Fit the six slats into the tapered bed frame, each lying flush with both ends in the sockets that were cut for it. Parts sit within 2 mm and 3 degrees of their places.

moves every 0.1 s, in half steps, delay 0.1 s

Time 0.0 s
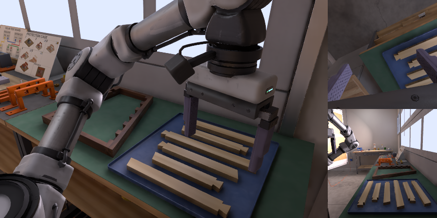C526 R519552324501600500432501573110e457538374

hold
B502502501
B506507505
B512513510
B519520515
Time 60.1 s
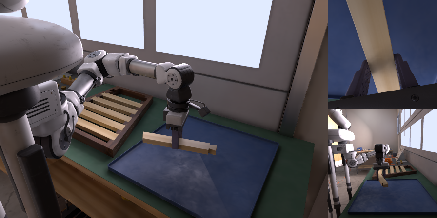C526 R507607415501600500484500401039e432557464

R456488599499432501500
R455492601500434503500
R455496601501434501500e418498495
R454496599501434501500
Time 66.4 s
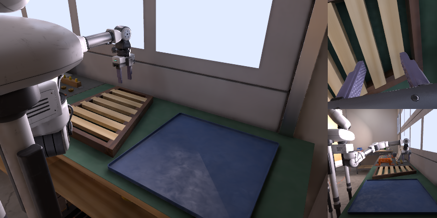C526 R448593529501600501556498583058e393548457

R496484482
hold
hold
R500500500
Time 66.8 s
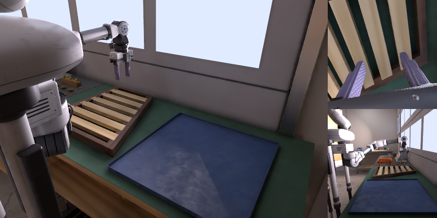C526 R447590525501600501556499583058e392546456

hold
hold
hold
hold
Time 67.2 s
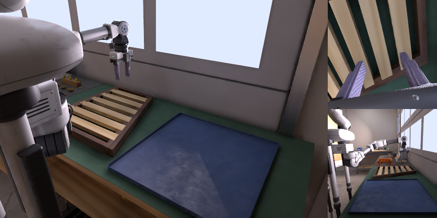C526 R447590525501600501556499583058e392546456

hold
hold
hold
hold
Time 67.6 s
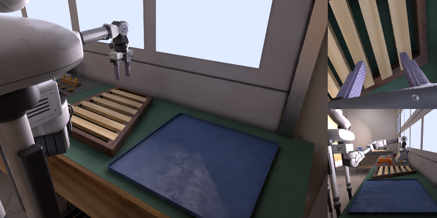C526 R447590525501600501556499583058e392546455

done
